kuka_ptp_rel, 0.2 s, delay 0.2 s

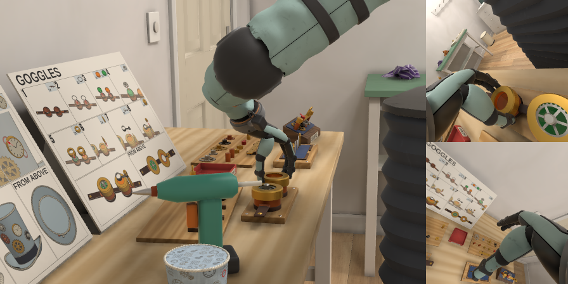R joints 123 43 -92 116 -124 89 -104, 405 1 406, 0 0 -100, 100 0 0, 81, tips 13 -10 103, 18 89 104, 3 90 105. L joints 39 43 -60 95 106 -69 -44, 362 100 49, 0 0 -100, 26 97 0, 51, tips 13 -6 105, 20 -70 105, 5 -70 105. Torso joints 363. Camera -214 1082 374, 57 -79 -22, -81 -58 -3

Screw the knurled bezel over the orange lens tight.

L: PTP_REL {A1 0.35, A2 -0.27, A3 -0.11, A4 -0.49, A5 0.82, A6 -0.70, A7 -0.84}
L: GRIP(33.6)
L: SET_thumb({thumb_x 0.0, thumb_y -2.1, thumb_z 0.1})
L: SET_index({index_x 0.0, index_y 2.3, index_z 0.1})
L: SET_middle({middle_x 0.0, middle_y 2.4, middle_z -0.4})
